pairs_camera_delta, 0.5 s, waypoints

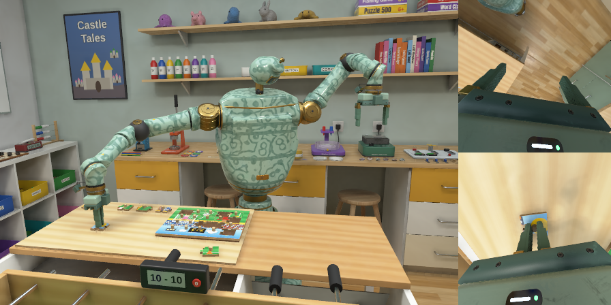R -492 269 1308, 3 98 21, 8 -21 98, 11. L 591 -124 1433, 2 98 21, 99 -6 15, 110. Base. Camera 555, -2 -98 -21

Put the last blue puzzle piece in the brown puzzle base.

R: position x=+23 y=-37 z=-12 rotation rx=-0.3 ry=-8.4 rz=-1.8 grip=-11 | base forward=+0 left=+0 turn_left=+0.0
